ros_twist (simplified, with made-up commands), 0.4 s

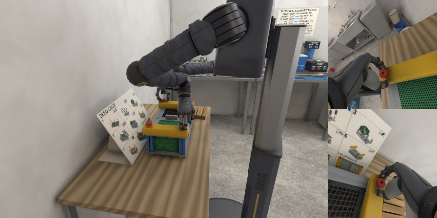R 514 -213 181, -1 -1 -100, 100 3 -1, 38, tips 15 20 125, 24 73 125, 6 73 126, -10 41 63, -22 39 57. L 263 70 182, 1 0 -100, 49 -87 1, 38, tips 15 -20 124, 24 -73 126, 7 -74 125, -10 -40 62, -21 -40 57. Base. Camera -70 875 647, 43 -81 -40, -89 -46 -3

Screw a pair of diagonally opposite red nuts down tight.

right_twist: {linear: {x: -0.003, y: 0.002, z: 0.000}, angular: {x: 0.00, y: 0.00, z: 1.63}}
right_gripper: {position: 0.037}
right_thumb: {thumb_x: -0.001, thumb_y: 0.003, thumb_z: -0.003}
right_index: {index_x: -0.002, index_y: 0.000, index_z: 0.000}
right_middle: {middle_x: 0.000, middle_y: 0.000, middle_z: 0.000}
right_ring: {ring_x: 0.000, ring_y: 0.000, ring_z: 0.002}
right_little: {little_x: 0.002, little_y: 0.000, little_z: 0.004}
left_twist: {linear: {x: 0.000, y: 0.000, z: 0.000}, angular: {x: 0.00, y: 0.00, z: 1.27}}
left_gripper: {position: 0.038}
left_thumb: {thumb_x: 0.000, thumb_y: 0.000, thumb_z: 0.000}
left_index: {index_x: 0.000, index_y: 0.000, index_z: 0.000}
left_middle: {middle_x: 0.000, middle_y: 0.000, middle_z: 0.000}
left_ring: {ring_x: 0.000, ring_y: 0.000, ring_z: 0.007}
left_little: {little_x: 0.000, little_y: 0.000, little_z: 0.000}
cmd_vel: {linear: {x: 0.000, y: 0.000}, angular: {z: 0.000}}
